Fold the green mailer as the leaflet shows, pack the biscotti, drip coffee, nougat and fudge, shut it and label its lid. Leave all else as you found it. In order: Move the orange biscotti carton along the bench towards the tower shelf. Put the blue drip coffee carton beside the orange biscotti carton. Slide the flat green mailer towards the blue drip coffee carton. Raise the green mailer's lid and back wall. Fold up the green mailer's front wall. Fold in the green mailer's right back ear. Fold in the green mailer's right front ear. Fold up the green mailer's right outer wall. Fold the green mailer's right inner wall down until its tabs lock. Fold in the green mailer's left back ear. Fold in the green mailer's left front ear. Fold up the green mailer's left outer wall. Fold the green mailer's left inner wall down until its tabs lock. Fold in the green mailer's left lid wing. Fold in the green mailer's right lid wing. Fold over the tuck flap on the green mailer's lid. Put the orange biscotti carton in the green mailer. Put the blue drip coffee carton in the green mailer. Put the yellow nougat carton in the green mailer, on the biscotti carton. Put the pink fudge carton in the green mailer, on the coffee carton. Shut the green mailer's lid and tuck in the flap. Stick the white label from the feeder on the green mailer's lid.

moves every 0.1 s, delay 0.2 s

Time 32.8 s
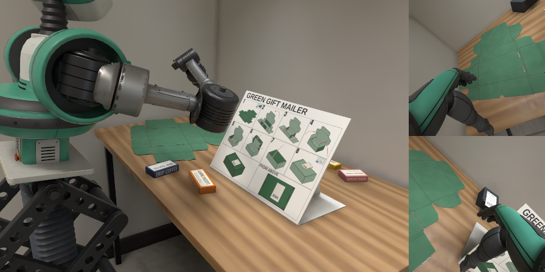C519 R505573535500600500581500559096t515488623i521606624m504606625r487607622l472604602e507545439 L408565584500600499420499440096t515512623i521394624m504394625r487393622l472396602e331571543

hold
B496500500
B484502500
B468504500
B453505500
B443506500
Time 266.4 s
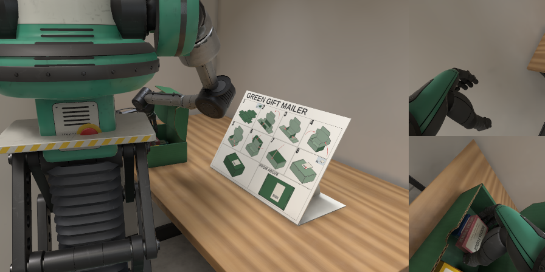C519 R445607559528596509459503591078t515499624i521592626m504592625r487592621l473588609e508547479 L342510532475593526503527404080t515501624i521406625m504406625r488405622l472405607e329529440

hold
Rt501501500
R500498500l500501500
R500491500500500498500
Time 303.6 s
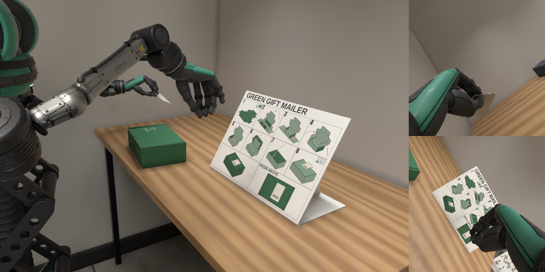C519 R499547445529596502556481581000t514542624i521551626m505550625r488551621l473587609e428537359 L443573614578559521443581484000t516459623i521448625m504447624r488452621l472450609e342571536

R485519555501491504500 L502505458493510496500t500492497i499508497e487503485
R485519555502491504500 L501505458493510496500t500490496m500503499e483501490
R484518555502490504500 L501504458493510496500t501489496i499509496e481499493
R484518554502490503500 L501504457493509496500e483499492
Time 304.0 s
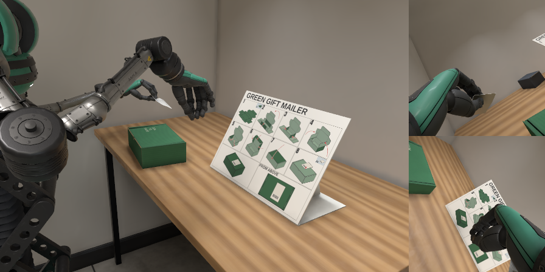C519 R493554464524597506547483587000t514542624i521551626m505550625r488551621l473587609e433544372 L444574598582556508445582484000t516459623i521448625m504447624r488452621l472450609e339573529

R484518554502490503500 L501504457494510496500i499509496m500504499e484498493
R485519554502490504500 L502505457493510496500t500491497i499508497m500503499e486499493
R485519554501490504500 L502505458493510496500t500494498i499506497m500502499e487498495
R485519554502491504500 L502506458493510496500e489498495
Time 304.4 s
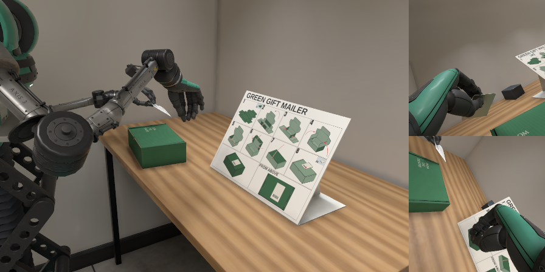C519 R486562486518598511536483592000t514542624i521551626m505550625r488551621l473587609e437549387 L445576580585552493448584484000t516459623i521448625m504447625r488452621l472450609e331572526

R485518554502491503500 L501505458494510496500t500493498e492499492
R485519554502490504500 L501504457494510496500e493499493
R485519554502490504500 L502504457493509496500e493499494
R485519554502491504500 L502504457493510496500e493499499
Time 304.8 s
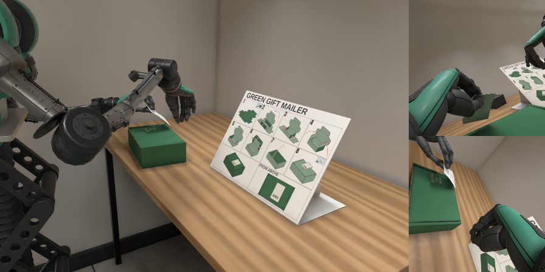C519 R478570511509599514522484596000t514542624i521551626m505550625r488551621l473587609e439552404 L446578560586544475451585483000t515459623i521448625m504447625r488452621l472450609e327572523

R486518550502491503500 L502505460494509497500e496500498
R491511533 L501503474496506498500e498500498
Li500507498
R501500500501500500500
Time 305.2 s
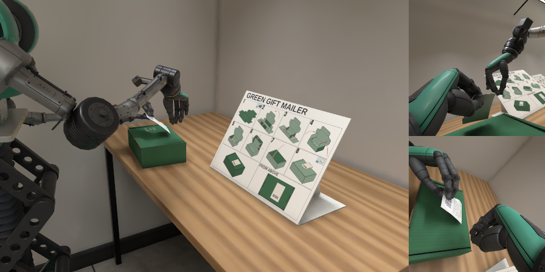C519 R472578532502599517510483598000t514542624i521551626m505550625r488551621l473587609e438550423 L447579543584537461453586481000t515459623i521448625m504447625r488452621l472450609e324571521

Lm501503499
L500500500l501501500
hold
hold
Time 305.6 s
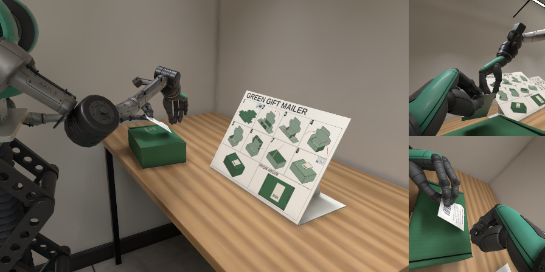C519 R472578533502598518510482598000t514542624i521551626m505550625r488551621l473587609e438550425 L447579542584537460453586481000t515459624i521448625m504447625r488452621l472450609e324571521

hold
L499500500
R500499500
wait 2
R495505511 L499510499e501500502
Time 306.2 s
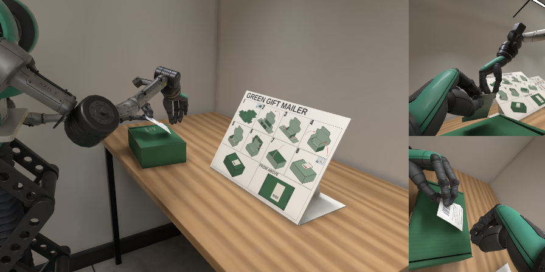C519 R472578533502598518510482598000t514542624i521551626m505550625r488551621l473587609e438550425 L447580542584537460453586481000t516460624i521449625m505447625r488452621l473451609e324571521

R490510522 L499521499e502500503
R487513529500501500500 L499524500e504501501
R487513529e496494522 L499520501e505502499
R487512528e501488519 L499517500
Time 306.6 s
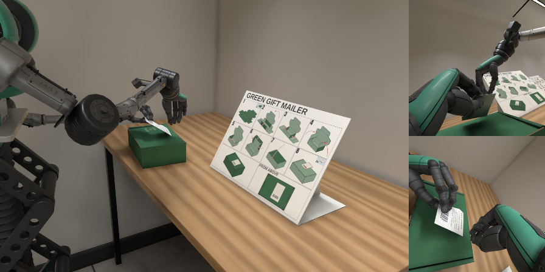C519 R470579536502598518510482598000t514542624i521551626m505550625r488551621l473587609e437550429 L447582542584537460453586481000t516460624i521449625m505447625r488452621l473451609e325571521

R488513525500501500500e504485517 L500515499
R492522516e504488511 L500509499
R497531506e504493504
R501529499e503496500
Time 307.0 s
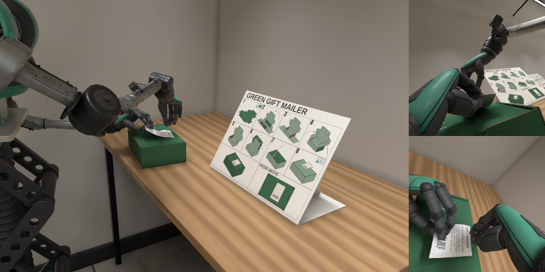C519 R464585549502599517511483598000t514542624i521551626m505550625r488551621l473587609e436545437 L446591542584536460453586481000t516460624i521449625m505447625r488452621l473451609e327572520

R501521498500500499500e502497500
R500513498t501508497i499494498m500497499l500499500e501498500
Rt503522490i498485494m500493497l500498500 Lt501490497i499507497
Rt505534480i498478488m500489494l500498501 Lt503488496i499508497m500503499
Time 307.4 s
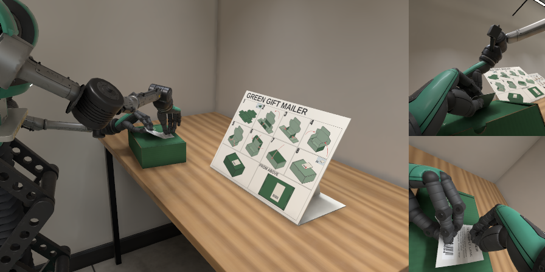C519 R463594551502598518511482598000t515543623i521552626m505550625r488551621l473587609e438542439 L446592542584537460453586481000t515460624i521449625m505448625r488452621l473451609e327572520

Rt506535479i498477488l500497501 Lt503487495i499509496m500503498
Rt507533480l500498500 Lt502491497i499507498m500502499
Rl500501500 Lt501496499i500503499m500501500
Rl500501500 L501499501t499500500i500500499m500500501
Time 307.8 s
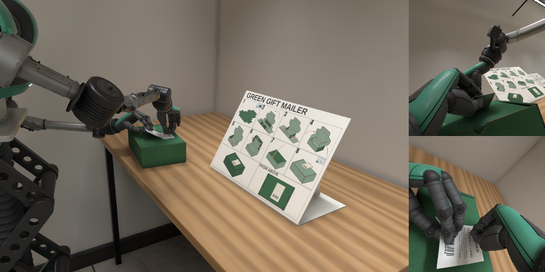C519 R463594551503598518511482598000t513547622i520550625m502548624r488551621l472585610e438542439 L446592542584537460453586481000t515460624i521449625m504448625r488452621l473451609e327572520

Rl500499500 L501499501t500501500i500499500m500499500r500499500l500499500
Rl501500500 Lt500502500i500498500m500498500r500498500l500498500
L501499501t500502500i500498500m500497499r500497500l500497500
Rl500501500 Lt500503500i500497500m500497500r500496500l500496500
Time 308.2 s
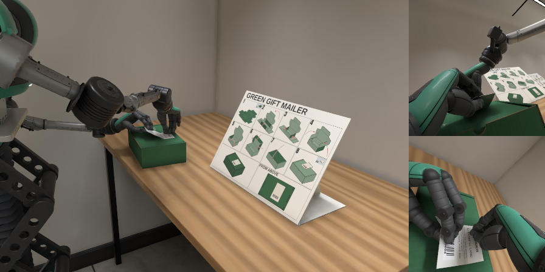C519 R463594551502598519511481598000t513549621i521550625m502548624r488551621l472584610e438542439 L446591542584536460453586481000t515461624i521448625m504448625r488452621l473450609e327572520

Rt507527483i498480490m502493496 Lt500508500i500491500m500492500r500489500l500492500
Rt505520489i499485493m502495498l500501500 L500500500t501509500r500489501l500489500
Rt503512493i500489496m502497499 Lt501508500r500491501
Rt502504497i502494498m501499500l500502500 Ll500494500
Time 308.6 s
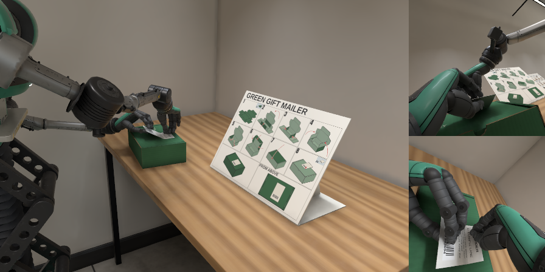C519 R463594551502598519511481598000t513549621i521550625m502548624r488551621l473585610e438542439 L446591542584537460453586481007t514465624i521444625m504443625r488446621l473445609e327572521

Rt501496500i504498500m500501501l500502500 L501500501
Rt499494501i500499500m500502502 Lt503500500
Rt499496500i500501500l500502499 L500500500
L496499499t502499500
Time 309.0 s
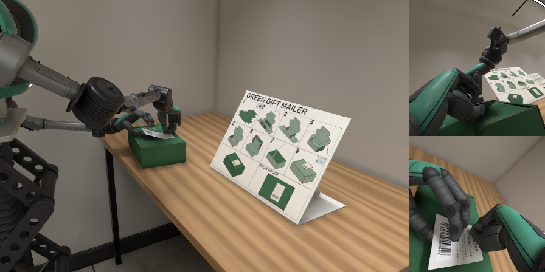C519 R464594551503598519511481598000t514547621i523551626m503548624r488551621l472587610e438542438 L446591542584537460453586481020t514473624i521438625m504438625r488438622l473436609e327572520

Rt501512495i499493497m500499500 L491498497t503498500
R500511497t504526487i498485493m500496498l500502500 L487497495
Rt505533481i497482490m500494497l500502500 L484497493t505497500
Ri499481489m501494497 L482497493t506497500
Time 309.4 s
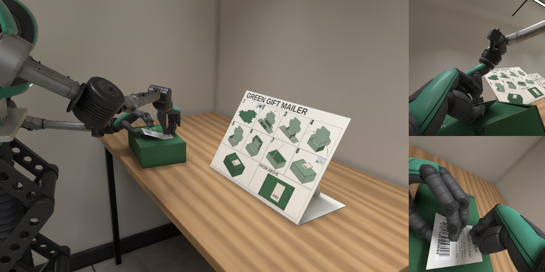C519 R463595551503598518511481598000t514544621i523549625m504546623r488551621l472587610e438542439 L445591541584537460453586481020t513473624i521438625m504438625r488437622l473436609e326572520

R502510497t508532482 L482496497t501497500
R500505498t508530482e503497499 L486484514
R497499496e508494494 L488470533t498499500e486491522
R483497491i499479489e509499484 L488465547e489490532
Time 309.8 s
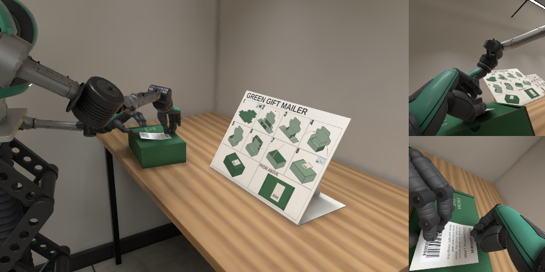C519 R464594551503598519511481598000t512548620i519550625m502548624r488551621l472588610e438542439 L439590539584537460453586481017t517470624i521438625m504438625r488437622l473436609e319570516

R471496487t508528483 L488470551e495491532
R475505489 L488481555e503493531
R489512495t507525485i499482491m503492496 L489491558e509494531
R499506500t505517490i499486494m502494497 L490497561e517498526
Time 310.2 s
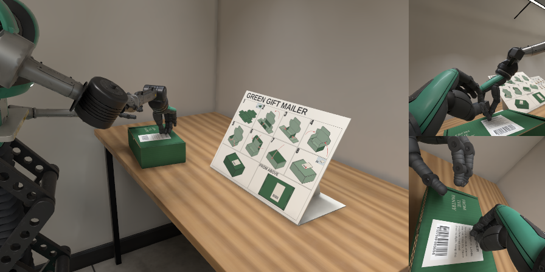C519 R460594549502598517511483598000t512550620i521549625m502549624r488551621l472587610e441542433 L433579552584537460453586481016t516469624i521438625m504438625r488437622l473436609e315566527

R498496500t503510494i501491497m502496499l501502499 L491498558e520500523
R492489496t503502498i503496499m501498500l501503499 L495500538
R483484493t502494501i504499500m501500501 L498500515
R478491490t499493501i500502501m500501501
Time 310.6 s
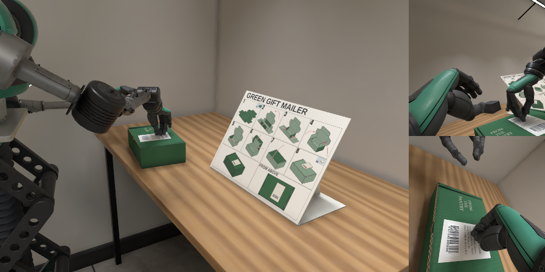C519 R455594547502598517511483598000t512549620i519551625m502550624r488551621l472587610e441543431 L427575578584536460453586481016t515469624i521438625m504438625r488437622l473436609e320565538

R478501490
R487510494t499495501
R495513498l500501500
R500515501
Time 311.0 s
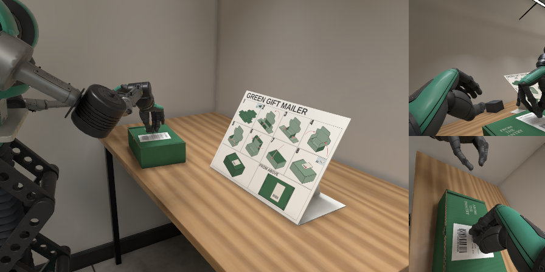C519 R448591544502598517511483598000t514546620i524551626m503549625r488551621l472590609e442545427 L427574582584536460453586481016t515469624i521438625m504438625r488437622l473436609e322565540

R500514500
R499508499
R499505498m499503502l500499500
R500503499
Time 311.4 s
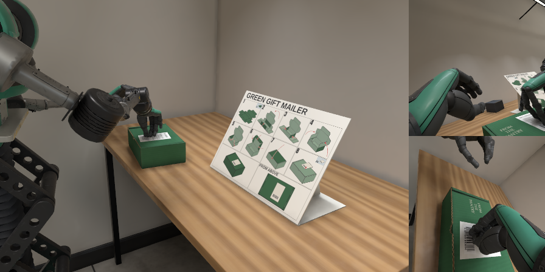C519 R446595543502598518511482598000t513544620i523550625m504548624r488551621l472590609e440547427 L427575582584536460453586481016t515469624i521438625m504438625r488437622l473436609e322565540

R500502500
Rl500499500
R500502499
Rl500499500
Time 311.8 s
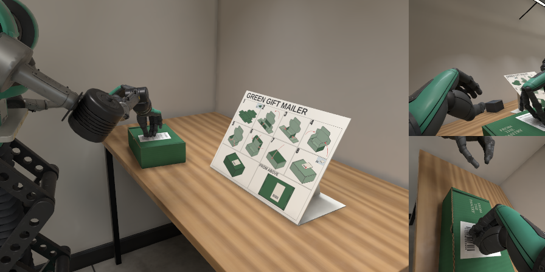C519 R446595543502598517511483598000t513544620i523550626m503549624r488551621l472589609e440547427 L427575582584536460453586481016t515469624i521438625m504438625r488437622l473436609e322565540

Rl500499500
Ri500501500
R500493499t499494501i500504501m500505502r499503501 Lt500506500i500494500m500493500r500494500l500494500
R501476498t499482502i502517503m499517503r500510501 Lt500511500i500488500m500488500r500489500l500489500
R507462489t500469502i501532504m498529502r500528501 Lt500516500i500484500m500484500r500489500l500487500
R516461470t501470501i501531502m500526500r500530500 Lt500517500i500484500m500484500r500484500l500483500
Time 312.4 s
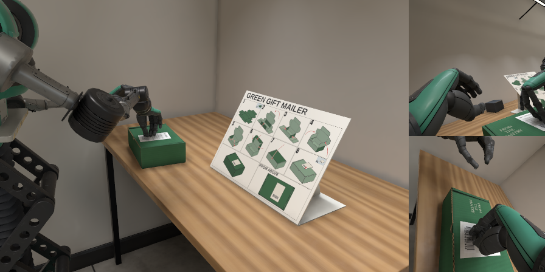C519 R446594543502599517511483598000t513542621i523549625m503551625r488551622l472587609e441546426 L427575582584536460453586481018t515470624i521437625m504437625r488436622l473434609e322565540

R523467453i500523499m501515499r500522499e517485455 Li500489500r500487500
R527470444t501492500i498507497m502509498e515484448
R528472443500500501500i498506497e511483447
R528473443t501500501i498504498 L500500500
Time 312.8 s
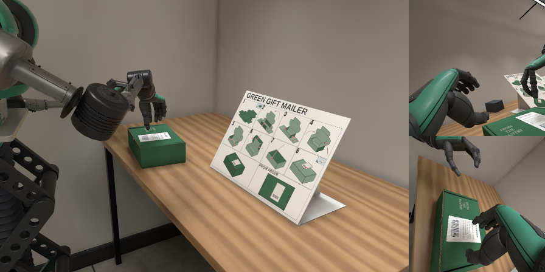C519 R453578530503598517511482598057t513509623i524581629m503580627r487583622l472587609e446542416 L427575582584536460453586481058t515490624i521417625m504417625r488417622l473414609e322565540

R522478455i499503499
R512488476
hold
Rt501501501i500500499
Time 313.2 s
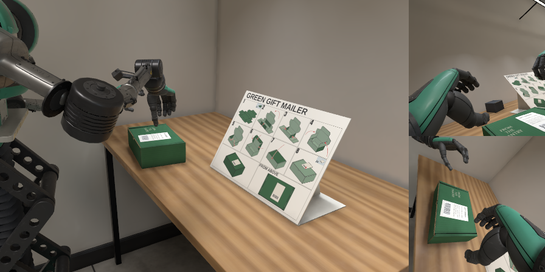C519 R463569510502598518511482598062t514508624i521585626m503585625r487584622l472587609e449535396 L427574582584536460453586481060t515491624i521416625m504416625r488415622l473413609e322565540

hold
hold
hold
hold
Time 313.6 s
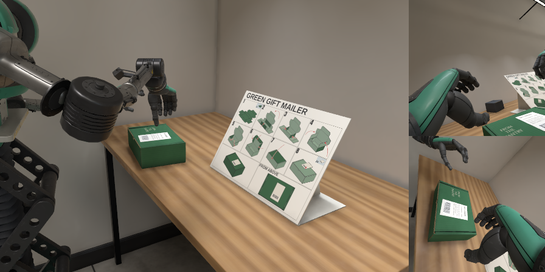C519 R463568510502598517511483598061t515508624i521584625m503585625r487584622l472587609e449535395 L427575582584536460453586481060t515491624i521416625m504416625r488415622l473413609e322565540

hold
hold
hold
hold
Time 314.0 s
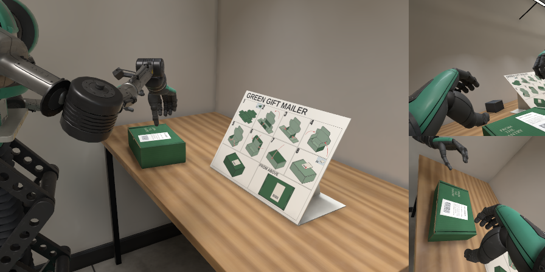C519 R463568510502598517511483598061t515509625i521584625m503585625r487584622l472587609e450535395 L427575582584536460453586481060t515491624i521416625m504416625r488415622l473413609e322565540

hold
hold
hold
hold
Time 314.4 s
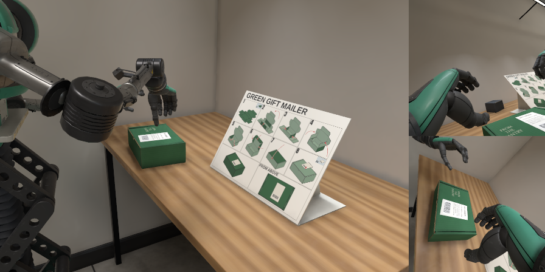C519 R463568510502598517511483598061t515509625i521584625m503585625r487584622l472587609e450535395 L427575582584536460453586481060t515491624i521416625m504416625r488415622l473413609e322565540

done
